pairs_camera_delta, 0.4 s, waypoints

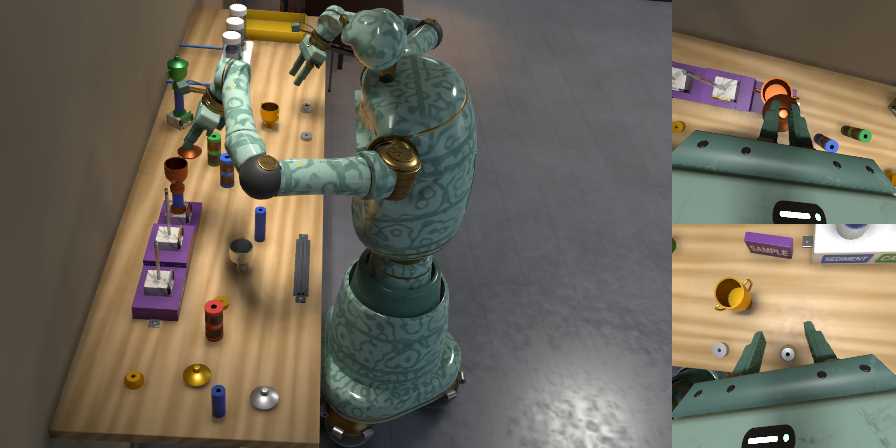R -126 -459 2344, -56 72 42, -26 -63 73, 54. L -349 -196 1787, -57 63 52, 1 -63 77, 14. Base. Camera 1259, 9 -77 -63

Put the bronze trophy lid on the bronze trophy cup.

R: position x=+0 y=-1 z=+1 rotation rx=+0.1 ry=+0.1 rz=-0.6 | L: position x=-9 y=+14 z=-3 rotation rx=-0.1 ry=+0.1 rz=-0.1 grip=-14 | base forward=+0 left=+0 turn_left=+0.0
